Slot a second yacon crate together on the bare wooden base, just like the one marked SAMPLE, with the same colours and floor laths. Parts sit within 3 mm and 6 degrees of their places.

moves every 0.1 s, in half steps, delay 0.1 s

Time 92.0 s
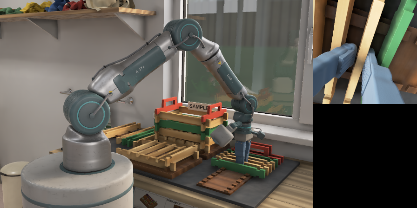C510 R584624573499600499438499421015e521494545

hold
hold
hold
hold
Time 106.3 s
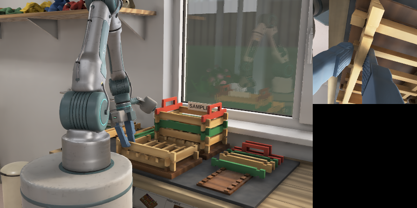C510 R476609593520597484562500579020e454463558

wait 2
R498466496
R498436500500498500500
R495428518502490500500
R492440540500482500500
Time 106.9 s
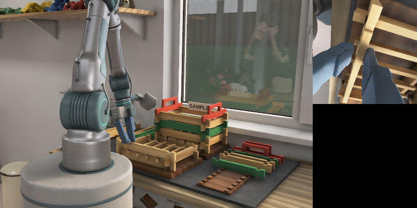C510 R476601593521597485561499579020e452459549

R489452562500474500500
R486462575500468502500
R484470585500464502500
R484478591502462502500
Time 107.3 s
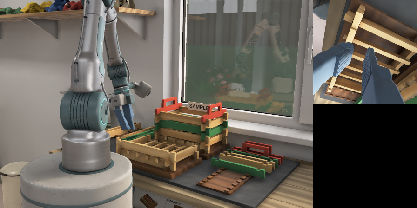C510 R473592607522597489544500590020e450460551

R482486595502460502500
R481492597502460502500
R481496599502462502500
R481502597502462504500
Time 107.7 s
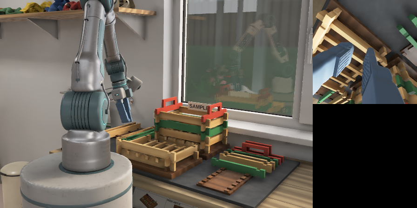C510 R470590625523597495520501598020e449463558

R482506595502462504500
R484510595504462502500
R482512595504460502500
R482516595502460502500
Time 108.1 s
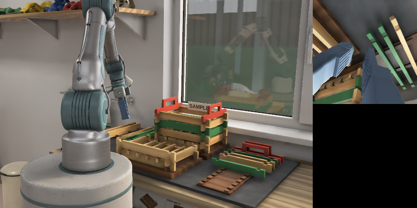C510 R466592648522598502489501599020e448472572

R481518597502462504500
R481522597502462504500
R481524597502460502500
R481526597502460502500
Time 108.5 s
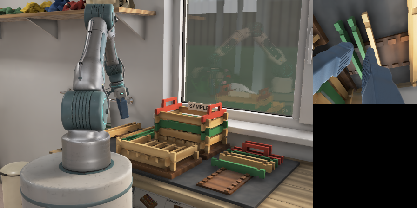C510 R462596666519598506465501594020e447480582

R481530597502462502500
R481532597502462504500
R482534591502462504500
R484534583502462504500
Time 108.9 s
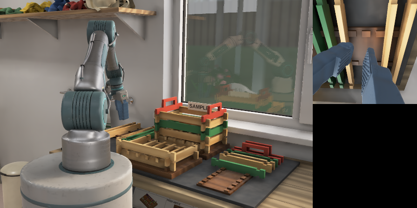C510 R458603689514598510438500578020e447500597

R487532569502466502500
R489532554502472502500
R493528530504484502500
R498524510
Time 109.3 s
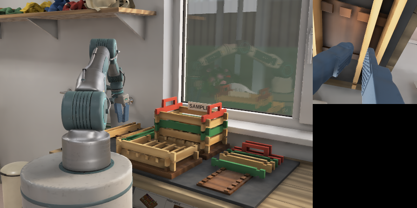C510 R455611703510599513422500562020e447514605

R500512498502500500500
hold
hold
hold
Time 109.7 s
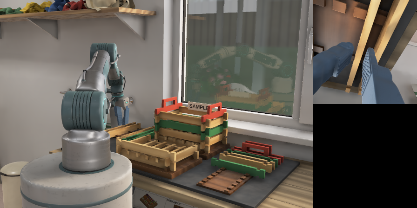C510 R455613703509599514421499562020e447515605

hold
hold
hold
R500494496
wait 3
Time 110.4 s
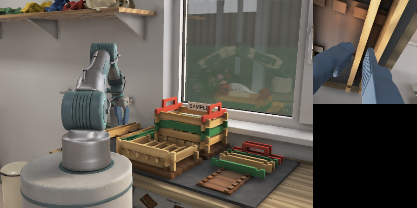C510 R455613703509599514422499562020e447515605

R500512498
R498526498
R498542498
R498544498
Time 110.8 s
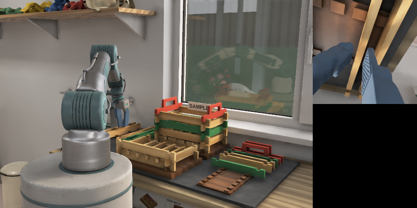C510 R455618703509599513422499562020e447518606

R502534496
R502516494
R502502494
hold
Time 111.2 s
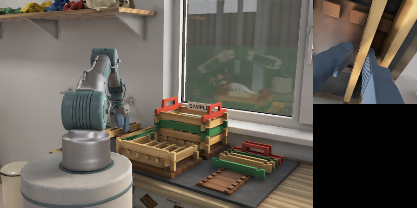C510 R455624703509599514422499562020e447520607

hold
R500498498500500498480
hold
hold
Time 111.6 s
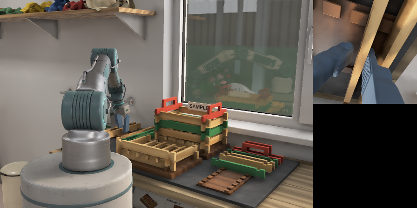C510 R456624703510599514421500562020e447520607

hold
R498496496
hold
hold
hold
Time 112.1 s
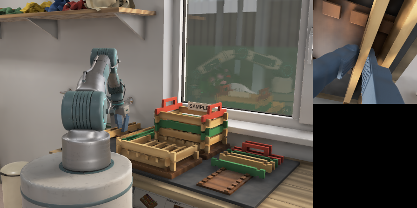C510 R455624703510599514422499562011e447520607

R500460498
R500428494500498500500
R505412482502492500500
R512426465500486500500
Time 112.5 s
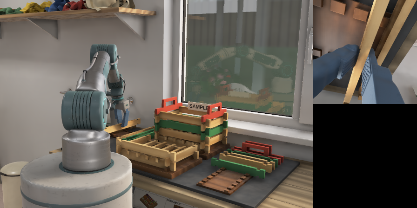C510 R456613702510598514420499560011e447512604

R520434449500478500500
R525442437498472500500
R532450425498468500500
R536458416498466500500
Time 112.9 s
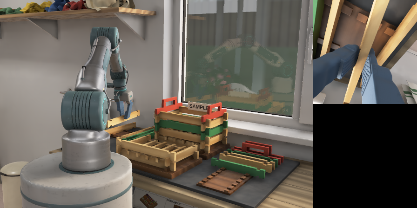C510 R460603692507598516411499546011e449499597

R538466408498464500500
R543470402498462500500
R545476400498462500500
R549480398498462500500
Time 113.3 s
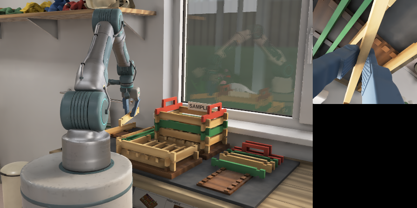C510 R470596671502598518402499518011e456480580

R551486398498462500500
R553490400498462500500
R555494402498462500500
R557496403498462500500
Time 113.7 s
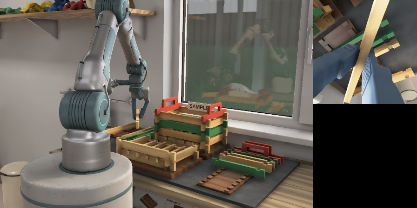C510 R479594653498598518400499493011e460472570

R561498405498462500500
R564500409498462498500
R566504415498462498500
R568506421498462498500
